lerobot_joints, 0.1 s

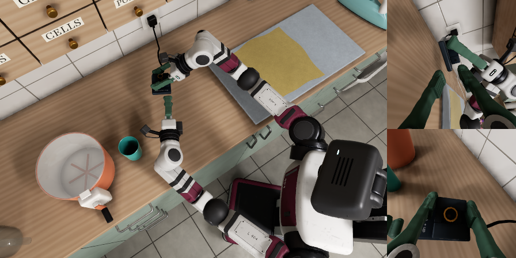R joints 58 54 71 -119 83 -2, 629 -318 148, 76 23 -61, 19 -97 -13, 50. L joints 70 -12 44 -110 50 28, 567 -237 138, 27 -96 -11, -1 -12 99, 25. Torso joints 613. Camera 391 148 960, 8 -35 -93, -98 -20 -1
{"right_j1.pos": 58.5, "right_j2.pos": 53.9, "right_j3.pos": 71.2, "right_j4.pos": -119.2, "right_j5.pos": 83.3, "right_j6.pos": -1.8, "right_grip.pos": 50, "left_j1.pos": 70.2, "left_j2.pos": -12.5, "left_j3.pos": 44.3, "left_j4.pos": -109.6, "left_j5.pos": 50.1, "left_j6.pos": 28.0, "left_grip.pos": 25, "t1.pos": 612.7}

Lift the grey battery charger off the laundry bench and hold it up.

{"right_j1.pos": 59.5, "right_j2.pos": 53.3, "right_j3.pos": 73.5, "right_j4.pos": -120.7, "right_j5.pos": 85.0, "right_j6.pos": 2.5, "right_grip.pos": 39, "left_j1.pos": 69.4, "left_j2.pos": -12.6, "left_j3.pos": 45.2, "left_j4.pos": -109.5, "left_j5.pos": 50.0, "left_j6.pos": 27.4, "left_grip.pos": 25, "t1.pos": 612.8}
